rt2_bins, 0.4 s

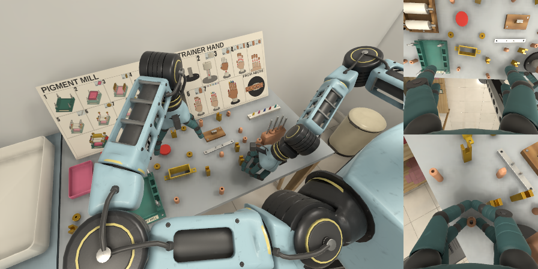R 304 129 48, 27 45 -85, 86 -52 0, 0, tips 18 -5 131, 19 8 131, -19 16 131, -19 -14 131. L 401 340 236, 0 0 -100, 0 -100 0, 112, tips 19 66 131, 19 -66 131, -19 -66 131, -19 66 131. Base. Camera 60 401 676, 57 -23 -79, -41 -91 -3

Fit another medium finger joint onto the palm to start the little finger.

0 128 128 133 128 128 128 255 128 128 128 128 128 128 128 128 128 128 128 128 128 128 128 128 128 128 0 128 128 128 128 128 128 128 128 128 128 128 128 128 128 128
